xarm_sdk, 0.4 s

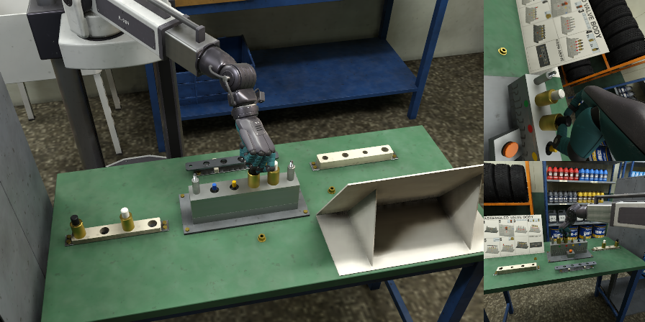R 645 333 146, 16 -31 -94, 85 52 -3, 0, tips 17 33 105, 18 62 106, 7 33 70, -7 29 64, -16 31 56. Base. Camera 1531 130 1014, -72 14 -68, 21 98 -1
arm.set_servo_cartesian([645.3, 333.2, 145.7, -178.3, 20.2, 121.9])
arm.set_gripper_position(0)
arm.move_thumb(17.4, 32.5, 105.3)
arm.move_index(18.3, 62.4, 105.6)
arm.move_middle(6.7, 32.5, 69.6)
arm.move_ring(-7.4, 29.4, 64.4)
arm.move_little(-16.4, 31.4, 56.1)
base.move(0.0, 0.0, 0.0)

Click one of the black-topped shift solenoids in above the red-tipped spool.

arm.set_servo_cartesian([644.9, 333.2, 146.8, -178.3, 20.1, 121.9])
arm.set_gripper_position(65)
arm.move_thumb(17.4, 25.8, 104.8)
arm.move_index(17.2, 68.2, 105.8)
arm.move_middle(6.7, 32.3, 70.1)
arm.move_ring(-7.6, 29.2, 64.9)
arm.move_little(-16.5, 31.3, 57.1)
